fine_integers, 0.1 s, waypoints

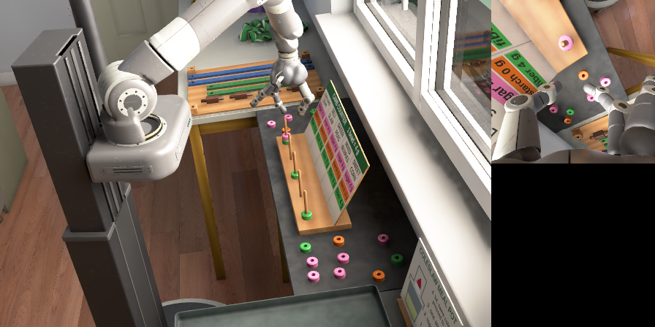R 401 482 102, -1 0 -100, -90 44 1, 39, tips 0 -32 176, 30 123 158, 0 30 178, -30 124 157. Camera 531 -1227 1083, -14 81 -56, 99 10 -11
40064,48230,10240,16636,-26559,-34,3937,0,-3230,17560,3034,12331,15832,0,3037,17799,-3034,12442,15710

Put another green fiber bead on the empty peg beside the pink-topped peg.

41391,53408,9917,18518,-25432,-33,3974,0,-3298,17550,3034,12465,15740,0,3051,17793,-3034,12356,15751
